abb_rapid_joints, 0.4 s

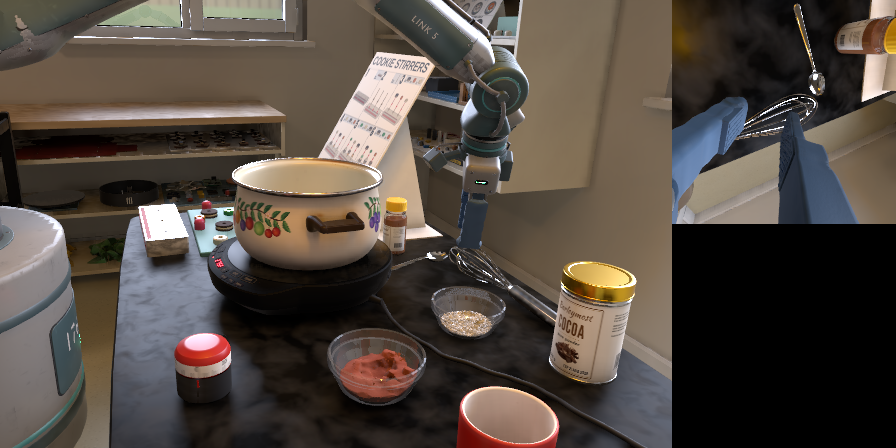R joints 2 58 67 26 51 10, 763 63 104, 13 33 -93, 44 83 36, 38. Torso joints 146. Base. Camera 284 -710 397, 29 90 -32, 95 -30 2
MoveAbsJ [1.5,57.5,66.6,25.5,50.9,10.5], vmax, fine, tool0;
g_MoveTo 38.0;
Set_torso [145.6];
Set_base [0.0,0.0,0.0];

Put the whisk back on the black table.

MoveAbsJ [3.1,58.7,64.6,20.0,48.2,29.7], vmax, fine, tool0;
Set_base [0.1,0.3,0.0];
